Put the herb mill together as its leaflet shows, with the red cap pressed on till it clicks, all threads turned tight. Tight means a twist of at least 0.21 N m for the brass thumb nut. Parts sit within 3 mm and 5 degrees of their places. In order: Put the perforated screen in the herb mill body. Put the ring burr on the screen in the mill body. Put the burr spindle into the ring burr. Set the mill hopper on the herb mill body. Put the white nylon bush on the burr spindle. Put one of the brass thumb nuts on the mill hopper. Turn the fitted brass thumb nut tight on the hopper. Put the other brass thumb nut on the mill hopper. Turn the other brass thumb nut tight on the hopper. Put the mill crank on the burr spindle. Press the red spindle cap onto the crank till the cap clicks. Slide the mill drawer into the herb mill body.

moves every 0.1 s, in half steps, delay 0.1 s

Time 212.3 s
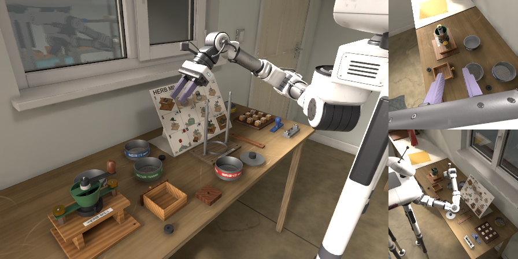C527 R492571441443571458440500580038e600572491

B514466491
B515464491
B516462491
B517460490
B517458489
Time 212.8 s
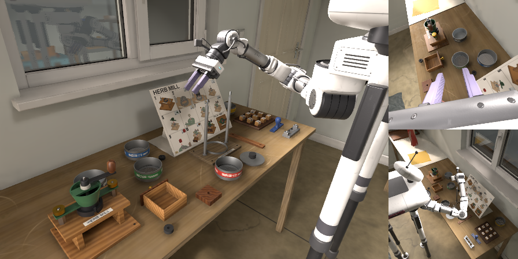C527 R503571466442571460443500582038e612572511

B517457489
B518456489
B519456489
B519456488
B518456488
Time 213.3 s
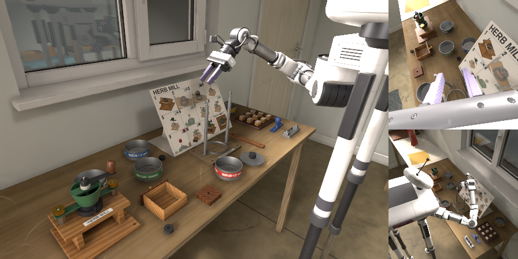C527 R518571495440571462446500584038e629572536

B518455489
B518456489
B518457489
B517459489
B516460490
